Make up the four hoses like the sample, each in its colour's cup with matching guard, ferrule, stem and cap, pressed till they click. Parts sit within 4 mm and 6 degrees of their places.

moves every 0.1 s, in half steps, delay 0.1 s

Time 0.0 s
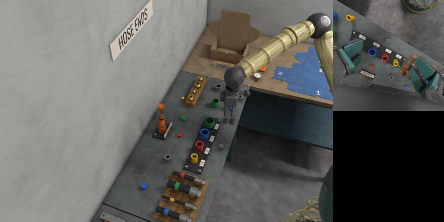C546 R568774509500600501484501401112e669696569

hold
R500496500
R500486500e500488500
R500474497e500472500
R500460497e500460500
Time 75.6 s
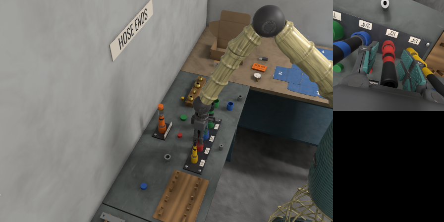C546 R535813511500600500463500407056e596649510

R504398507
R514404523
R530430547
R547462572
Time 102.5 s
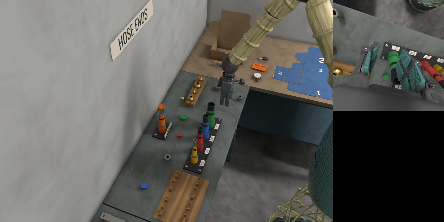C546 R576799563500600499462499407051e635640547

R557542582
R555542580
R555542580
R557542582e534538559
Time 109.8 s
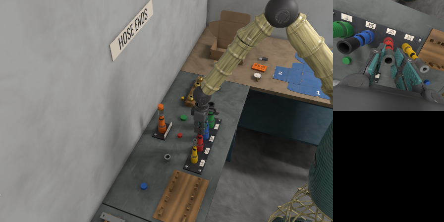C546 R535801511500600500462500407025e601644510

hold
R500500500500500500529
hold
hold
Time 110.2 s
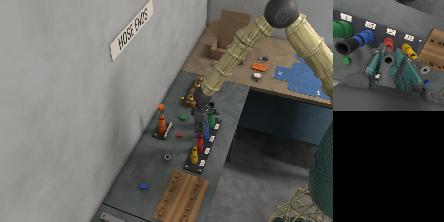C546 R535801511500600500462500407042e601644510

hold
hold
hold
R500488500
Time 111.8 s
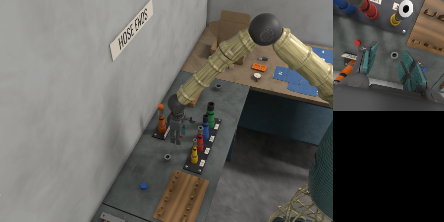C546 R503805498501600500462500407058e584660500

R446580477e446580492
R452570480
R465554485
R479530490
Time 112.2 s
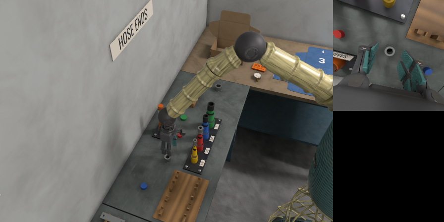C546 R493820494500600500462500407058e574675498

R493512496
hold
hold
hold
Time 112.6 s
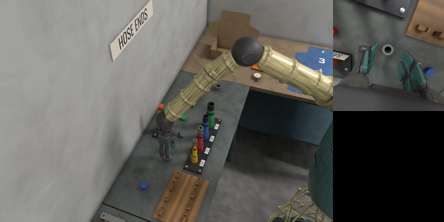C546 R492822493500600500462500407058e573677497

R501522501
R500544503
R500558503
R499558501
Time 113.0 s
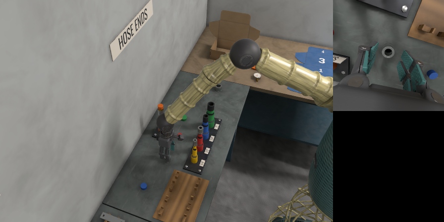C546 R491829494500600500462500407058e571682497

R501548499
R500532500
R501520501500502500500
hold
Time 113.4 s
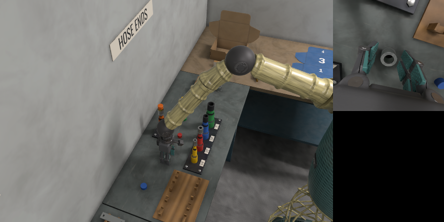C546 R491838494500600500462500408058e568688497

R501502499500500500500
R501500499500500500460
R501500499500500500460
R500500500500500500460
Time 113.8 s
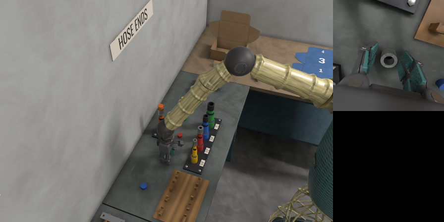C546 R492838494500600500462500408044e568688497

R500500500500500500460
R500500500500500500490
R500500500500500500490
R500496500500500500490
R501476501
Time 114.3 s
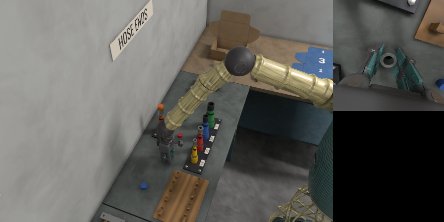C546 R491838494500600500462500408033e568688497

R506452503
R520426514
R537414525
R545414534
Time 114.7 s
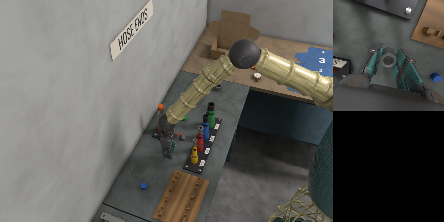C546 R496824497500600500461500408033e574676499

R550416538
R550418538
R552418538
R555422541e562432537
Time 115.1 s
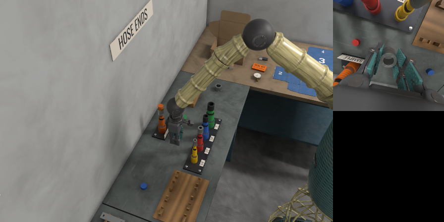C546 R507806505499600500461500408033e586659505

R560424545
R562430548
R565434548
R569442549
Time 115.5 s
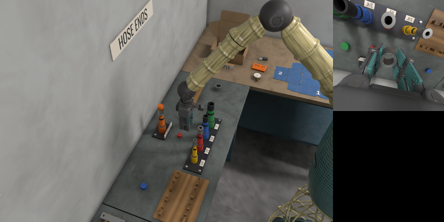C546 R521791515499600500461500408033e601645512

R572450552
R577460559
R575472558
R561482547
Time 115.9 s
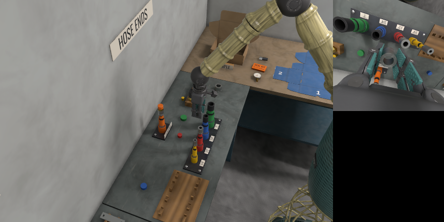C546 R539782528499600500461499408033e616636520

R542492531501498499500
R521498516501498499500
hold
hold
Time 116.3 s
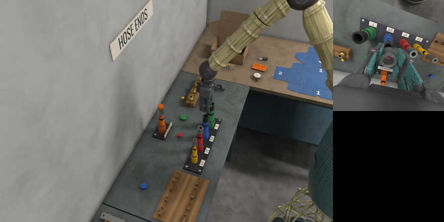C546 R543781531500600500462500407033e621634522

hold
R503520500
R506540500
R506548500
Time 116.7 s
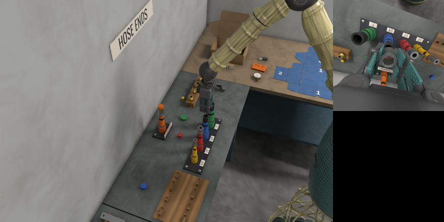C546 R543786531500600500462500408033e618636522

R503544500
R501534499
R501524499
R501526499
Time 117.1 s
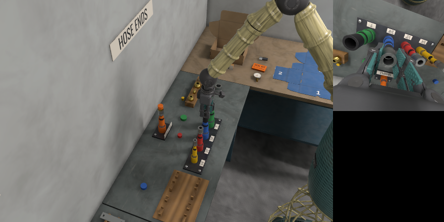C546 R544794532500600500462500408033e613639523

R501534499
R499532499
R499524499
R501512499
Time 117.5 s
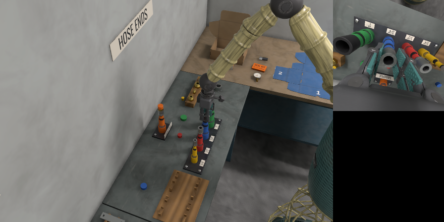C546 R543801532500600500462500407033e609643523

hold
hold
hold
R500500500500500500529
hold
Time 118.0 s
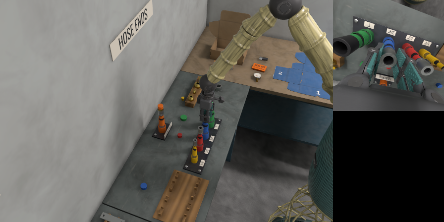C546 R544801531500600500462500407033e608643523

hold
hold
R499496499
R499476499
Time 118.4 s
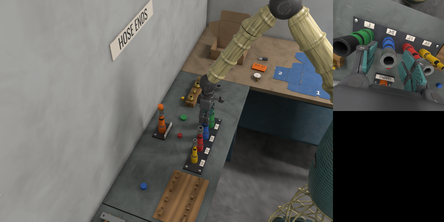C546 R544801532500600500462500407062e608643523

R501454501500500500505e534476506
R509440523
R517440551
R523456576
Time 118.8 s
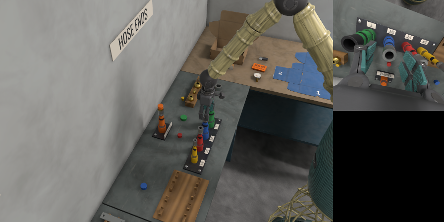C546 R545791535500600500462500408067e618638527

R526474590
R529484596
R531490599
R531500596
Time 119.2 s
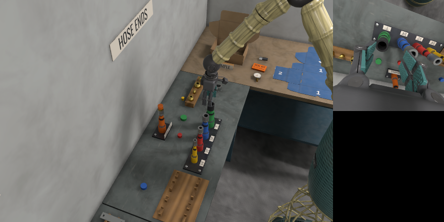C546 R551786554500600499462500407067e628638538

R530514595
R529528593e520528559
R527536592e516534561
R528542588e510538555
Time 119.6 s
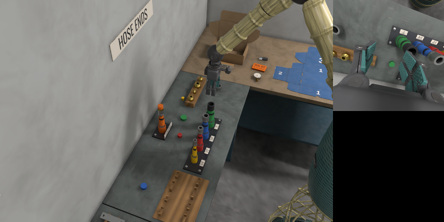C546 R557789575500600499462499407067e633644552

R528544588e509542554
R526546585e510544552
R526548585
R526550585
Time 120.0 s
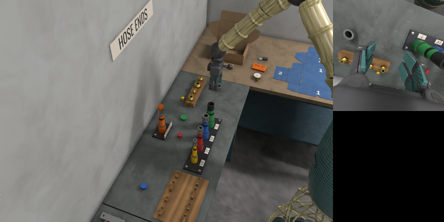C546 R563799595500600499462500407067e636654564

R527550583
R527550583
R526550582
R526550582
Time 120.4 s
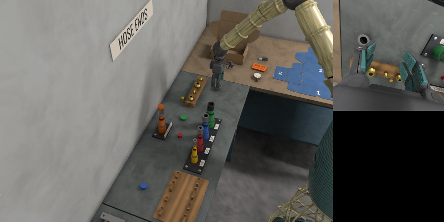C546 R569811613501600499462500407067e638665575

R526548579e518556547
R520538562
R514524542
R507510518
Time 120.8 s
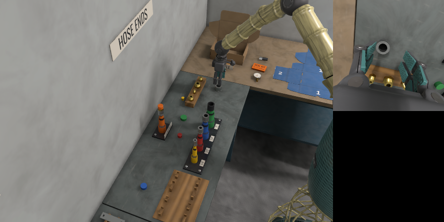C546 R574820629500600499462499407067e641676583

R501500501
hold
hold
hold
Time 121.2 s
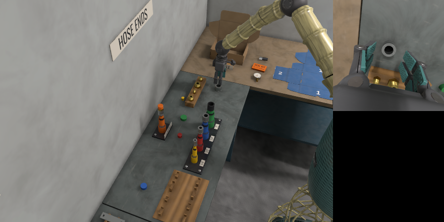C546 R575821631500600500462500407067e641676583

hold
R501524501
R501548504
R500560503
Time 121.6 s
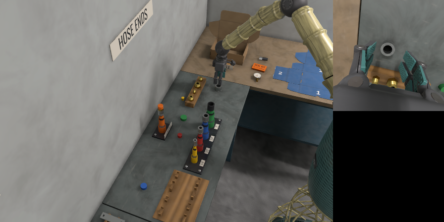C546 R575826630501600500462500407067e640679584

R499556499
R501544496
R501532496
R500518497
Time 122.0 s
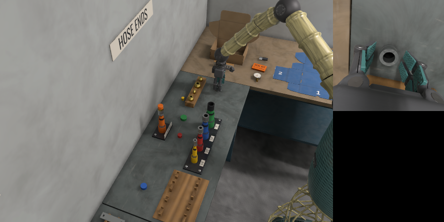C546 R575837631501600500462500407067e636686586

R499508499
hold
hold
R501498499500500500460
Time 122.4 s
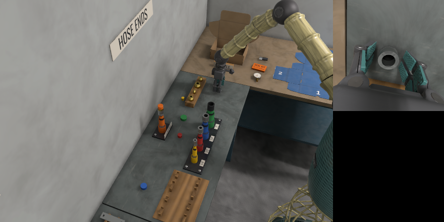C546 R574838631500600500462500407067e636687587

R500496497500500500460
R500496497501500501460
R501498499501500501460
R501496499500500500490
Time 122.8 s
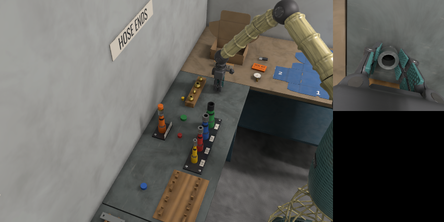C546 R575838631500600500462500407042e636687586

R499474496500500500490
R496448490500500500490
R490426467e513444479
R484416445e507432467
